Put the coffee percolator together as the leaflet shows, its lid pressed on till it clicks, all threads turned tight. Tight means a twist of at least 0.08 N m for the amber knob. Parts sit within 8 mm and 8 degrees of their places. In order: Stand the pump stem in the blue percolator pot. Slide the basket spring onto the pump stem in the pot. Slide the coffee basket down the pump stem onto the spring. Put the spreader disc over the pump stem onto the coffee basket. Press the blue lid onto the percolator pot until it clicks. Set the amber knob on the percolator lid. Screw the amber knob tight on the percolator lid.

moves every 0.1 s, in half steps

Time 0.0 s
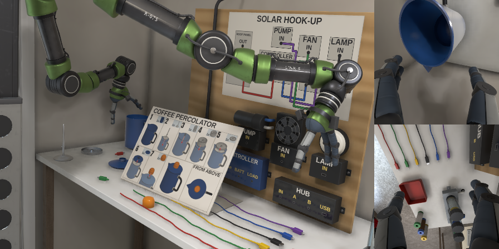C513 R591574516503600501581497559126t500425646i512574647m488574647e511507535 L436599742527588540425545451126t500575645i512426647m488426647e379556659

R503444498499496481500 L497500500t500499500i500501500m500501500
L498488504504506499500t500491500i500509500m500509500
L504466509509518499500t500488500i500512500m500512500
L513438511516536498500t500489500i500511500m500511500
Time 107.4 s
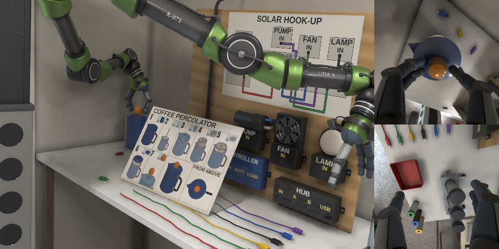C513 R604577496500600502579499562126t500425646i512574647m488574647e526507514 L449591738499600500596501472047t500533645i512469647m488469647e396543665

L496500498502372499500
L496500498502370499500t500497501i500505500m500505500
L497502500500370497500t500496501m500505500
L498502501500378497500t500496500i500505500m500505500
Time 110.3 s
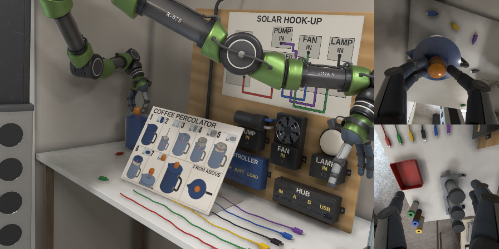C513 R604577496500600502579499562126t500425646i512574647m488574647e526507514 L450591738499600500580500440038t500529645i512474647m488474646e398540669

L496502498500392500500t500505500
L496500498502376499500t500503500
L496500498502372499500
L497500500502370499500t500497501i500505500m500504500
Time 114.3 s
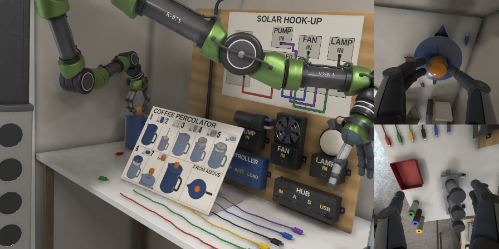C513 R604577495500600502579499562126t500425646i512574647m488574647e526507514 L449591738499600499569501573040t500530646i512472647m488473646e394552650

Lt500500499i500505500m500505500
Lt500501500i500505500
Li500505500m500504500
Lt500498500i500502500m500501500
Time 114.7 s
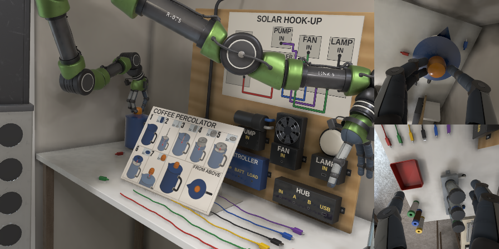C513 R604577496500600502579499562126t500425646i512574647m488574647e526507515 L449591738500600500561500580036t500530645i512476647m488477647e395552649

Lt500491498i500506498m500506498
Lt500483495i500512496m500511496
Lt500483494i500514495m500513496
Lt500488496i500511496m500509497
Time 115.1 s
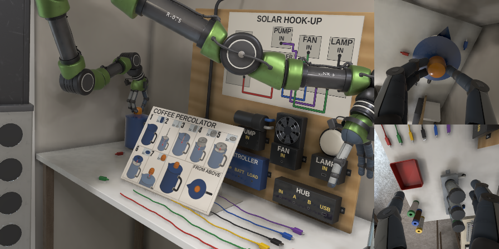C513 R604577495500600502579499562126t500425646i512574647m488574647e526507514 L450591738499600500561500579030t500525644i512478646m488478646e395552649

L496502501t500487496i500512496m500511497
L496508501t500486496i500513496m500512497
L496514501499506498500
L496516501499542498500
L496516501499578498500t500483495i500515495m500514496
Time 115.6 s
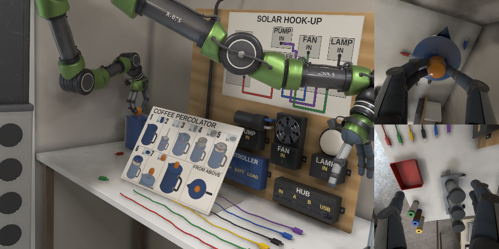C513 R604577495500600502579499562126t500425646i512574647m488574647e526507514 L450592738500600500564500576030t500525644i512478646m488479646e395552649

L496514501500588500500t500481494i500517495m500515495
L496514501499576498500
L496514501499560498500
L496514501499552498500
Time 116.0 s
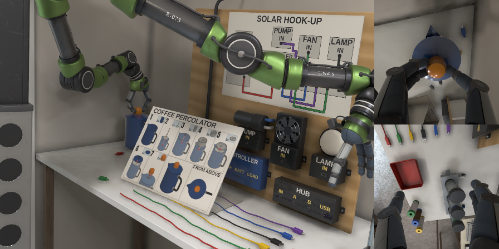C513 R604577495500600502579499562126t500425646i512574647m488574647e526507515 L449592738500600500590500543029t500525644i512478646m488479646e394551653

L497514500500548500500
L497514500500546500500
L496514501497546500500
L496514501497546500500
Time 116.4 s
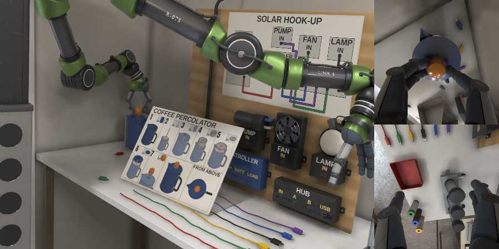C513 R604577495500600502579498562126t500425646i512574647m488574647e526507515 L449592738500600501598500519029t500525644i512478646m488479646e394549656

L496514501497546500500
L496514501499544498500
L497514500499536498500
L497514500500528500500
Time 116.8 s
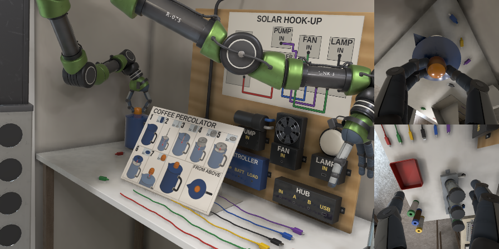C513 R604577495500600502579498562126t500425646i512574647m488574647e526507515 L449592738500600500600500496029t500525644i512478646m488479645e395547660

L497514500498522501500
L497514500498518501500
R522428499497496472500 L497502500500496500500
hold
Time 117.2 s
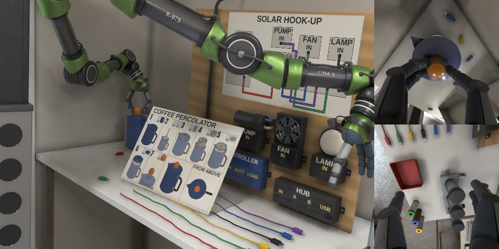C513 R605577495501600502579498562126t500425646i512574647m488574647e526507515 L449592738500600500599501488029t500525644i512478646m488479646e395546661

hold
hold
hold
L496508501
L496514501
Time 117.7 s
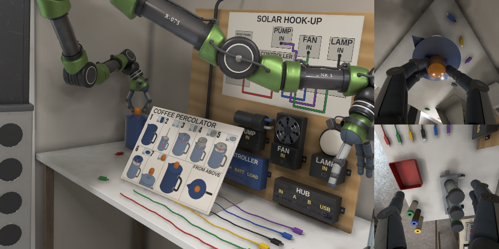C513 R604577496501600502578498563126t500425646i512574647m488574647e525509515 L450592738500600501600500492029t500525644i512478646m488478646e395547660

L496514501499506498500
L497514500499514498500
L497514502499520498500
L497514502500520500500
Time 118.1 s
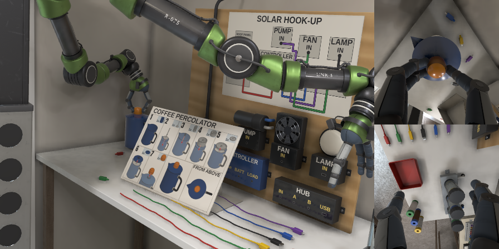C513 R604577495501600502578497563126t500425646i512574647m488574647e525509515 L450592738500600501599500487029t500525644i512478646m488479645e395546661

L497512502500516500500
L497512500
hold
hold
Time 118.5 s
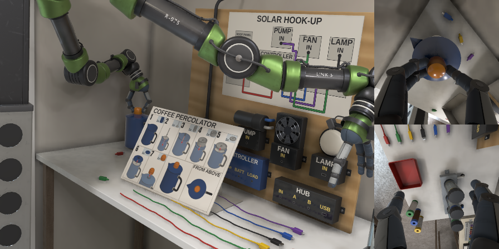C513 R604577496502600502578497563126t500425646i512574647m488574647e525509515 L450592738500600502598500480029t500525644i512478646m488479645e395545662

hold
L497510500t500491497i500509497m500508498
L497506500t500499500i500501500m500501500
L497504500t500501500i500499500m500499500
L497498500
L496478501t500502500i500499500m500499500
L494454499t500503500i500498500m500497500
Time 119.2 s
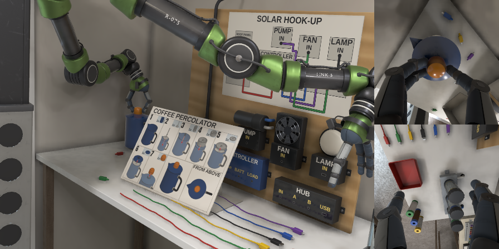C513 R604577496501600502578498563126t500425646i512574647m488574647e525509515 L450591738500600501598500480034t500527644i512475646m488476646e395546662

R521428495 L492432496t500514501i500485500m500485501
L487420485t500521501i500477500m500476500
L478418466m500479500
L469422451i500488500m500488500
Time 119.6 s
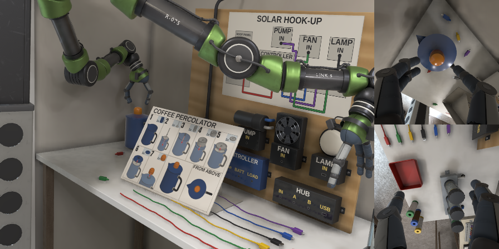C513 R604577496501600502578498563126t500425646i512574647m488574647e525510514 L449580736500600502598500480071t500545645i512457647m488457646e395546661

L466434446
L468448449i500499500
L475468466
L484486482
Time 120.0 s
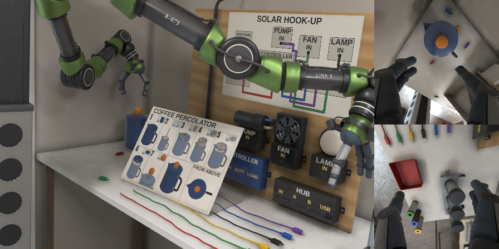C513 R604577495501600502578498563126t500425646i512574647m488574647e525510514 L444570728500600502598500480079t500548645i512453647m488453647e393549657

hold
hold
hold
hold
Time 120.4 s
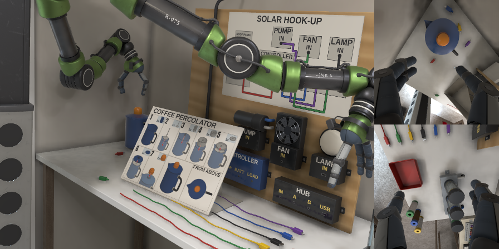C513 R604577496501600502578498563126t500425646i512574647m488574647e525510515 L444570727500600501598500480079t500548645i512453647m488453647e393549657

hold
hold
hold
hold
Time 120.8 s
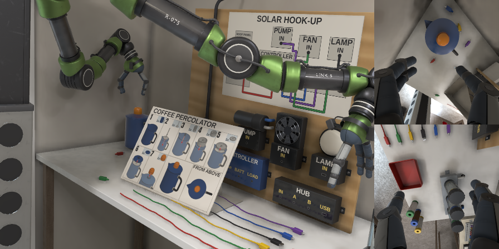C513 R604577496501600502578498563126t500425646i512574647m488574647e525510515 L444569727500600501598500480079t500548645i512453647m488453647e393549657

hold
hold
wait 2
L495502504
L495502504
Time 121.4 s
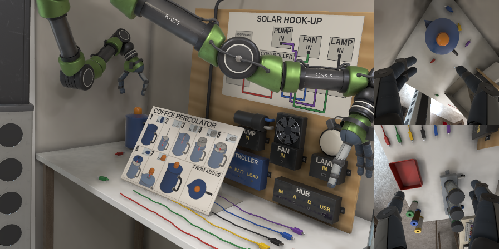C513 R604577496501600502578498563126t500425646i512574647m488574647e525510515 L444570727500600501598500480079t500548645i512453647m488453647e393549657

hold
L497502502
hold
hold
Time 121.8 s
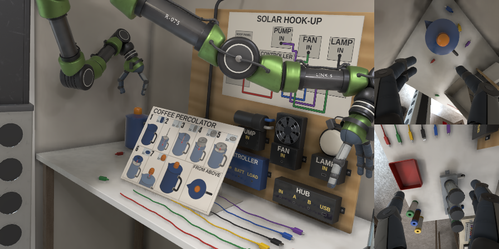C513 R604577496501600502578498563126t500425646i512574647m488574647e525510515 L444570727500600501598500480079t500548645i512453647m488453647e393549657

hold
hold
hold
hold
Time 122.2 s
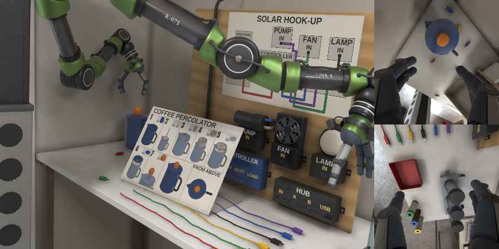C513 R604577496501600502578498563126t500425646i512574647m488574647e525510515 L444569727500600501598500480079t500548645i512453647m488453647e393549657

done
